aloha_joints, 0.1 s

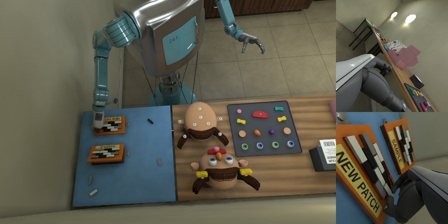R joints -47 3 42 116 0 -43 8, 62 -570 16, -28 -37 -88, 80 -59 -1, 2, tips 18 34 107, 19 57 108, 7 45 65. L joints -36 41 -7 83 38 47 92, 302 410 79, 77 -63 0, -63 -77 2, 96, tips 15 12 123, 21 -106 124, 4 -106 125. Torso joints 437. Base. Camera 648 -445 1114, -33 20 -92, 63 77 -6
[-0.626, 0.712, -0.115, 1.446, 0.670, 0.827, 1.613, 1.00, 0.015, 0.012, 0.123, 0.021, -0.106, 0.124, 0.004, -0.106, 0.125, -0.829, 0.050, 0.738, 2.026, 0.002, -0.749, 0.140, 0.02, 0.018, 0.034, 0.107, 0.019, 0.057, 0.108, 0.007, 0.045, 0.065, 0.437, 0.000, 0.000, 0.000]

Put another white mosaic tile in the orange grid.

[-0.626, 0.712, -0.115, 1.447, 0.670, 0.827, 1.613, 1.00, 0.015, 0.012, 0.123, 0.021, -0.106, 0.124, 0.004, -0.106, 0.125, -0.824, 0.049, 0.736, 2.021, -0.001, -0.747, 0.140, 0.00, 0.018, 0.037, 0.105, 0.019, 0.053, 0.106, 0.007, 0.045, 0.065, 0.437, 0.000, 0.000, 0.000]
